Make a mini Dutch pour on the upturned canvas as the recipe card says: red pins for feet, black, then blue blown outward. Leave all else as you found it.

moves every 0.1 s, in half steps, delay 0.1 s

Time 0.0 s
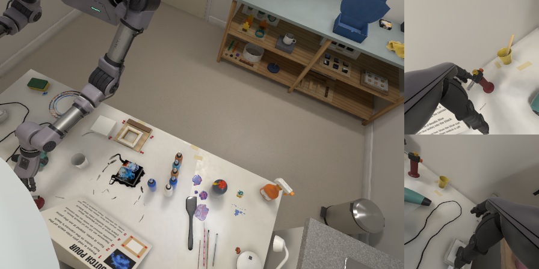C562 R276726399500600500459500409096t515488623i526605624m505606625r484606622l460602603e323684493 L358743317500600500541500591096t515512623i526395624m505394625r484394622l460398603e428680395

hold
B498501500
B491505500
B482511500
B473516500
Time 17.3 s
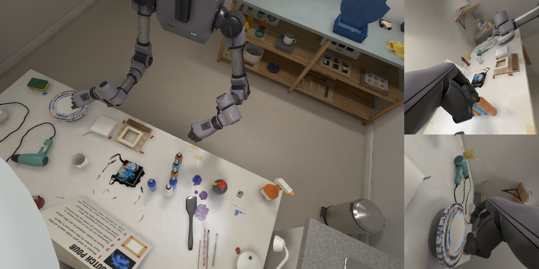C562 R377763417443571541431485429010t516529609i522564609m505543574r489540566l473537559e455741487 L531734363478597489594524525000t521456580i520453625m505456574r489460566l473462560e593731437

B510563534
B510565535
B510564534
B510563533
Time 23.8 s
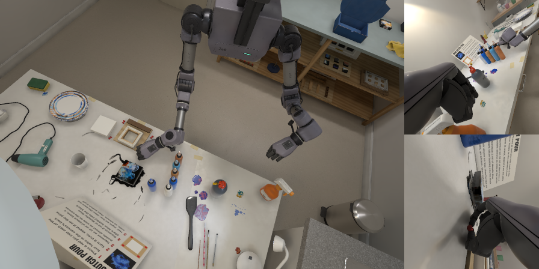C562 R453790366435571529447485417001t515534609i522555609m505544567r488541559l473537554e511741450 L614734346481597485586524544000t521456580i520453625m505456574r489460566l473462560e659731431

R500500500
R500498500m500500497r500501498l500501498
R500496500t502507497i500494497r500501498l500501498
R500490500t502505498i500496498m500501498
R500482500t502503499i500497499m500501500r500501500l500501500
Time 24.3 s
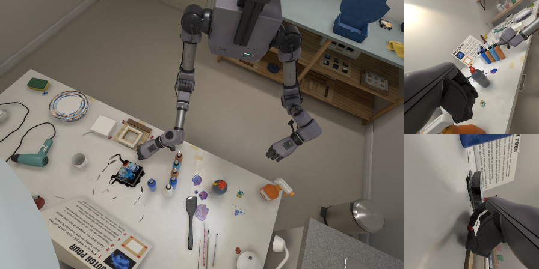C562 R453789366435571529447485417001t515534609i522556610m505544564r488542556l473539552e511741450 L614734346481597485586524544000t521456580i520453625m505456574r489460566l473462560e659731431

R500476500m500500501r500500502
R500474500t501503498m500500502l500500501
R500476500m500500502r500499502l500500501
R500482500
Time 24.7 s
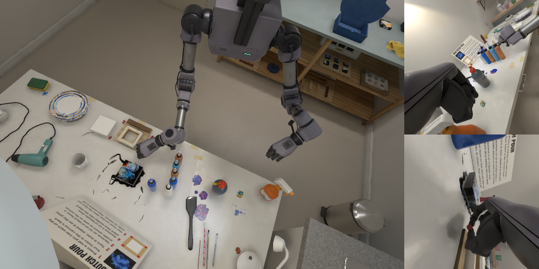C562 R453784366435571529447485417001t516534608i522556610m505544565r488542558l473539553e512741451 L614734346481597485586524544000t521456580i520453625m505456574r489460566l473462560e659731431

hold
hold
R500484500
R501464498t500504499i499495498
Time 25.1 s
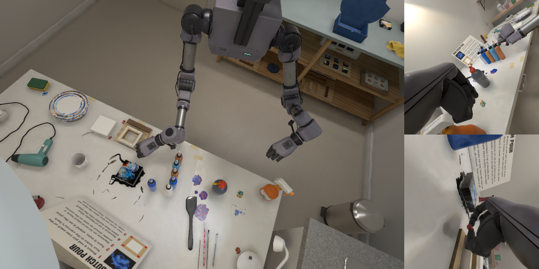C562 R453782366435571529447485417001t516534608i522556610m505544566r488541559l472539553e512741451 L614734346481597485586524544000t521456580i520453625m505456574r489460566l473462560e659731431

R501444498
R500428500t501505498i500495497m500500499r500501499
R500436500
R500456500t501506498l500500499
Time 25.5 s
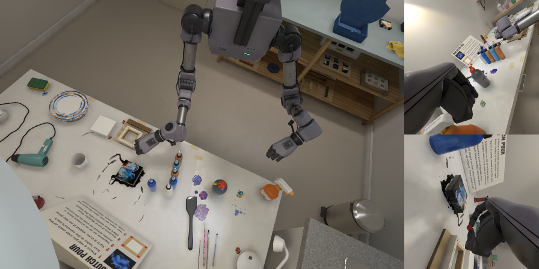C562 R453768366436571528447485417001t515534609i522555610m505544565r488542558l472539553e513741451 L614734346481597484586524544000t521456580i520453625m505456574r489460566l473462560e659731431

R500478500t501505498m500500499r500500499
hold
R500500500
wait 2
B500495499
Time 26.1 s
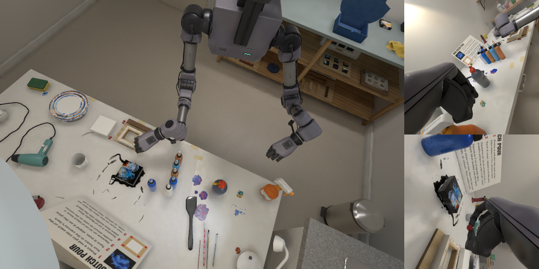C562 R454765366435571529447485417001t515534609i522555610m505544564r488542557l472539552e513741451 L614734346481597485586524544000t521456580i520453625m505456574r489460566l473462560e659731431

B499486497
B498475495
B497466494
B497457492
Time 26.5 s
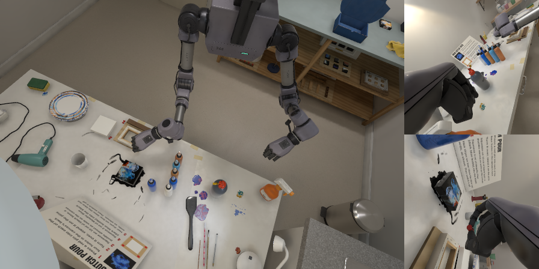C562 R445766368436571529446485417001t515534609i522555610m505544564r488542557l472539552e504741453 L606734347481597485587524543000t521456580i520453625m505456574r489460566l473462560e649731432

B496449491
R496498500 B496443489
B495437488
B495436488
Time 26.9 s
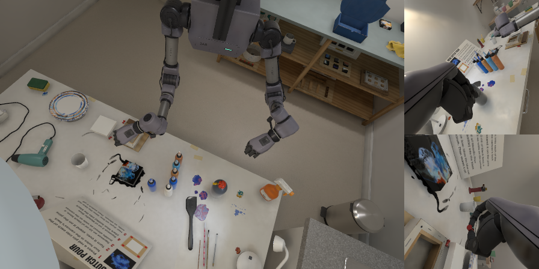C562 R419766377437571531443485419001t515534609i522555610m505544564r488542557l472539552e479741460 L579734350480597485588524541000t521456580i520453625m505456574r489460566l473462560e623731434

B495434488
B495433487
B495435488
B495437488
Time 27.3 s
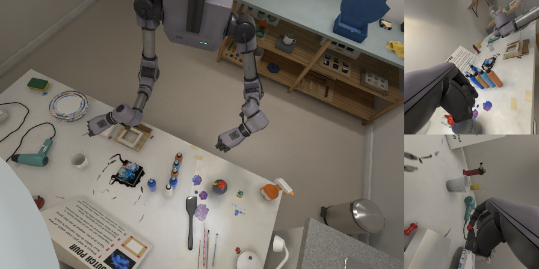C562 R386765389438571534440485421001t515534609i522555610m505544564r488542557l472539552e450741470 L545734356480597486590524537000t521456580i520453625m505456574r489460566l473462560e593731438

B495441489
B496446490
B497455491
B497462493
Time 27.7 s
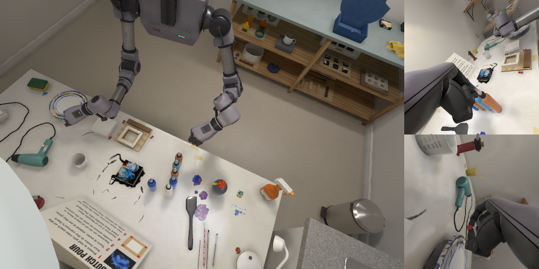C562 R359765400439571536438485423001t515534609i522555610m505544564r488542557l472539552e426741478 L516734362479597487591524534000t521456580i520453625m505456574r489460566l473462560e568731442

B497471495
B498480496
B500491498
hold
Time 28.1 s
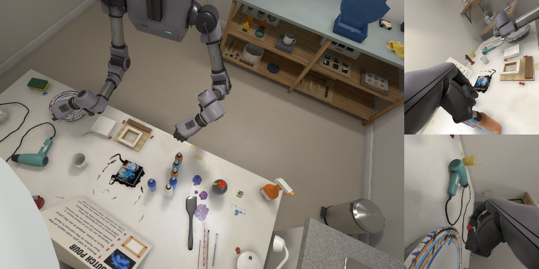C562 R346765406440571537437485424001t515534609i522555610m505544564r488542557l472539552e417741482 L503734365479597487591524533000t521456580i520453625m505456574r489460566l473462560e559731444

hold
hold
hold
hold
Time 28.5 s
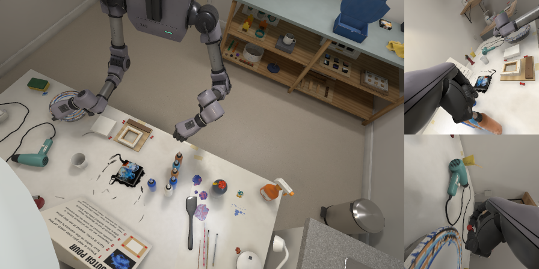C562 R347765405440571537437485424001t515534609i522555610m505544564r488542557l472539552e417741482 L504734365479597487591524533000t521456580i520453625m505456574r489460566l473462560e559731444

hold
hold
hold
R504508495500498491500
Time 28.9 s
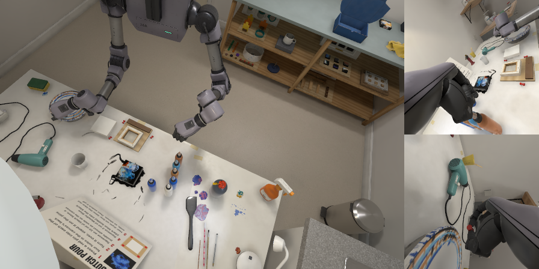C562 R347765405440571537437485424001t515534609i522555610m505544564r488542557l472539552e417741482 L504734365479597487591524533000t521456580i520453625m505456574r489460566l473462560e559731444

R512516488498496481500
R524524478494496466500
R536530471492496454500
R553524464487498449500t502505498i500494496
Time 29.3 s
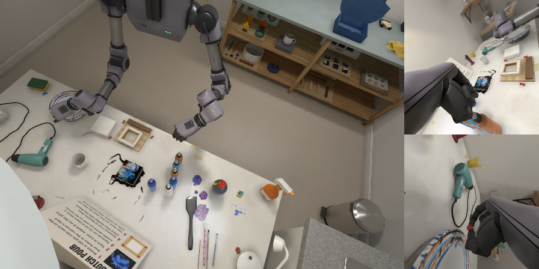C562 R351770402453582533437495423001t515534609i522555610m505544564r488542557l472539552e417740479 L504734365479597487591524533000t521456580i520453625m505456574r489460566l473462560e559731444

R567516459484500446500t502506498m500500499l500501499
R577506457483500445500t502507497i500493495r500501499
R585498455483502445500t501509496i499492495m500501499
R590494457488500447500t502510496
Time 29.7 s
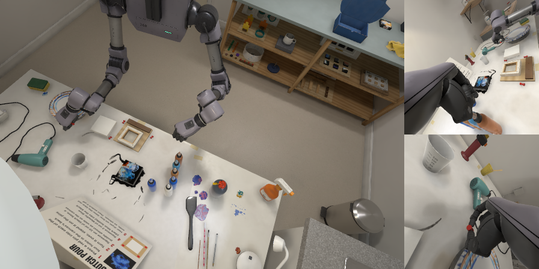C562 R368774392489597522438511422001t515533609i522555609m505544564r488543556l472540551e418738473 L504734365479597487591524533000t521456580i520453625m505456574r489460566l473462560e559731444

R594492459490498448500t502511495i499491494
R593492461492492452500
R596492463495486455500 L497502501
R599496466499480457500 L487508500499502502500
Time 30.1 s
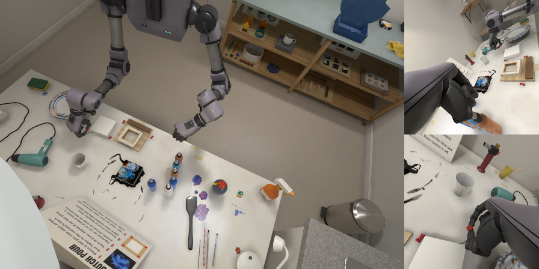C562 R390772383525596516449527418002t515534609i522555609m505545563r488543556l472540551e421736467 L504734365479597487591524533000t521456580i520453625m505456574r489460566l473462560e559731444

R600498469500474460500 L472516502501506503500
R598502472499466462500 L451528505502512505500
R597504474496460462500 L430540506501516507500
R595508480494458466500 L418548509500518509500
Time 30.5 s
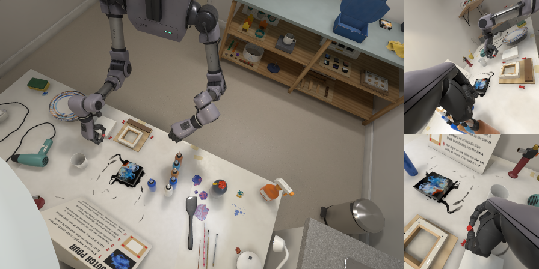C562 R413772376548585524479538410002t515534609i522555609m505545563r488543556l472540551e423733461 L496739366475596489592527527000t521456580i520453625m505456574r489460566l473462560e545736445

R591510482492456467500 L413550509500518509500
R588510488485454466500 L413550509500518509500
R582512491482456469500 L412550508500518509500
R572516493483462472500 L412552508500518509500
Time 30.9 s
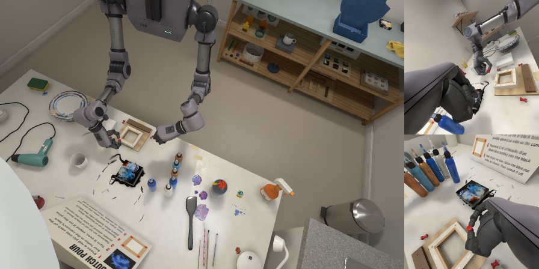C562 R434773373557574536520530407002t515534609i522555609m505545563r488543556l472540551e424729455 L476750368467594494593533514000t521456580i520453625m505456574r489460566l473462560e525739447

R558518495485470477500 L414550507500518509500
R539524497488480483500 L414552507500518509500
R518528500493490492500 L419548507500518509500
R506526501 L429546508501514507500
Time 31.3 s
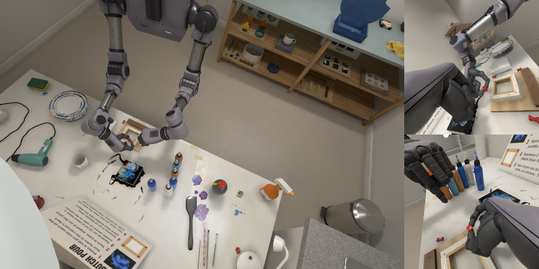C562 R445777372560569541542516411002t515534609i522555609m505545563r488543556l472540551e423725451 L457761370460592499592540501000t521456580i520453625m505456574r489460566l473462560e510736445

R500518500 L446540505500508504500
R500510500500500500500t502508496i499494496m500500499 L470530503
Rt502506497i500496498 L486518502
Rm500499500 L494508499500500500500
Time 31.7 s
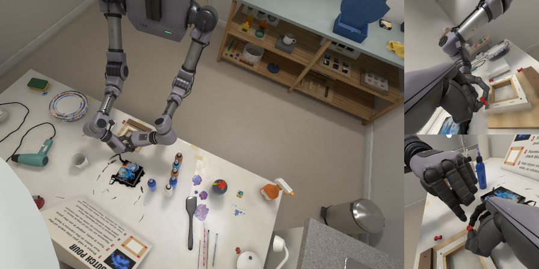C562 R445780372560569541543515411002t515534609i522555609m505545563r488543556l472540551e422725450 L447769371458591502590542496000t521456580i520453625m505456574r489460566l473462560e505734444

Rm500499501r500499501 L498502499
Rl500500501
hold
hold
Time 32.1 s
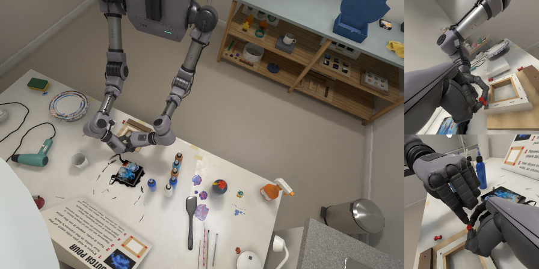C562 R445780372560569541543515411001t516534609i522555610m505544563r488542557l472540552e422725450 L446770371458591502590542496000t521456580i520453625m505456574r489460566l473462560e505734444

hold
R498500499 L497504501
R497502501 L494508504
R496504500 L491512505
R496504500 L492514503
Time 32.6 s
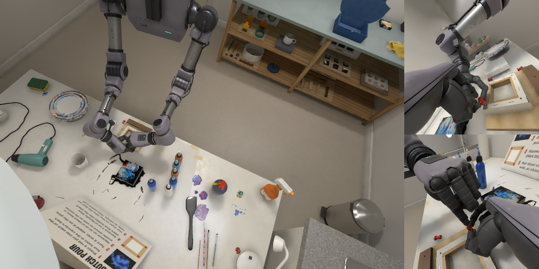C562 R445781372560569541543515411001t516534609i522555610m505544563r488542557l472540552e422725450 L445771372458591502590542496000t521456580i520453625m505456574r489460566l473462560e504734445

R496502498 L496512500
R498502499 L498508499
L500504500
hold
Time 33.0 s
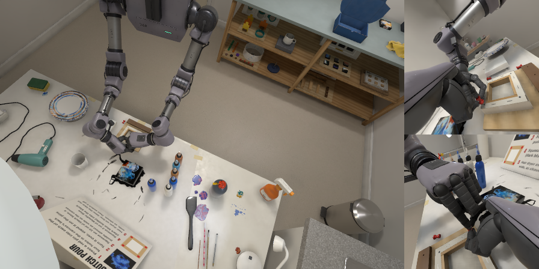C562 R444781372560569541543515411001t516534609i522555610m505544563r488542557l472540552e421725450 L444773372458591502590542496000t521456580i520453625m505456574r489460566l473462560e504734444

hold
R498502499 L500502500
L499506502
R500502500 L499506502
R500504500 L502506501
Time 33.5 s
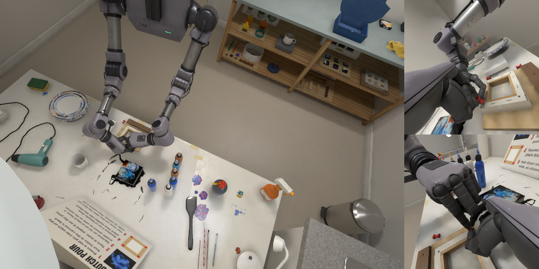C562 R444781372560569541543515411001t515534609i522555610m505544563r488542557l472540552e421724449 L444774372458591502590542496000t521456580i520453625m505456574r489460566l473462560e504734445

L502506501
L502506501
L502506501
hold
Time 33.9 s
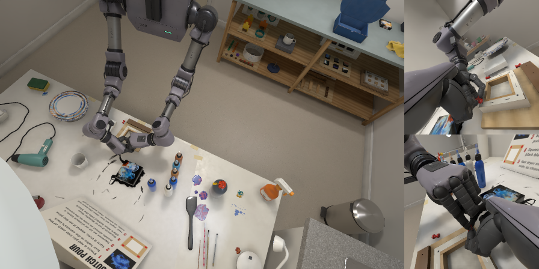C562 R444782372560569541543515411001t516534609i522555610m505544563r488542557l472540552e421724449 L445775372457590502590543496000t521456580i520452625m505456574r489460566l473462560e505734445

hold
hold
R500500500 L501506503
R500502500 L501508503
L503510504i500502499
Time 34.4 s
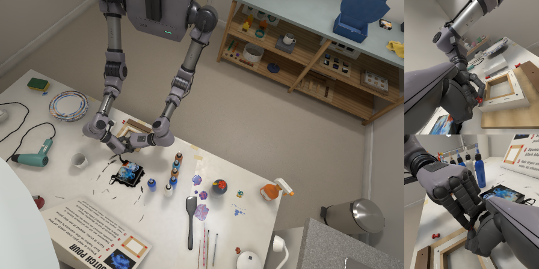C562 R444782372560569541543515411001t516534609i522555610m505544563r488542557l472540552e421724449 L445775372457590502590543496000t521456580i520452625m505456574r489460566l473462560e505734445

L503512504
Rm500500501
hold
hold
